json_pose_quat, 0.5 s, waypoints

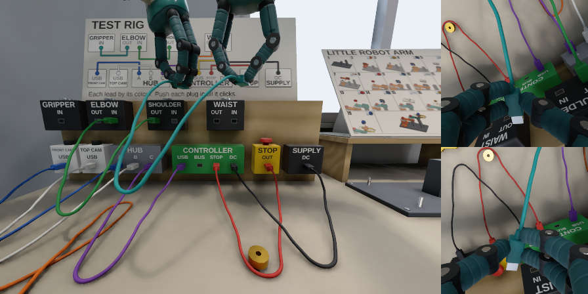R 449 -35 251, 13 2 -99, 31 95 6, 8, tips 0 -12 145, 12 13 146, -12 13 147. L 495 83 256, 6 -13 -99, 62 78 -7, 8, tips 0 12 144, 12 -13 146, -12 -13 147. Base. Head 0 9. Camera 189 0 170, 99 0 -16, 0 -100 0
{"right": {"position": [0.449, -0.035, 0.251], "rotation": [0.063, 0.156, 0.986, 0.018], "gripper": 0.008, "thumb": [0.000, -0.012, 0.145], "index": [0.012, 0.013, 0.146], "middle": [-0.012, 0.013, 0.147]}, "left": {"position": [0.495, 0.083, 0.256], "rotation": [0.049, 0.324, 0.943, -0.053], "gripper": 0.008, "thumb": [0.000, 0.012, 0.144], "index": [0.012, -0.013, 0.146], "middle": [-0.012, -0.013, 0.147]}, "base": [0.000, 0.000, 0.000], "head": [0.001, 0.161]}

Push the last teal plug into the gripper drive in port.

{"right": {"position": [0.454, -0.005, 0.252], "rotation": [0.067, 0.161, 0.984, 0.023], "gripper": 0.000, "thumb": [0.000, 0.006, 0.135], "index": [0.012, -0.001, 0.140], "middle": [-0.012, -0.003, 0.140]}, "left": {"position": [0.497, 0.115, 0.256], "rotation": [0.044, 0.334, 0.940, -0.055], "gripper": 0.000, "thumb": [0.000, -0.006, 0.135], "index": [0.012, 0.002, 0.140], "middle": [-0.012, 0.005, 0.139]}}
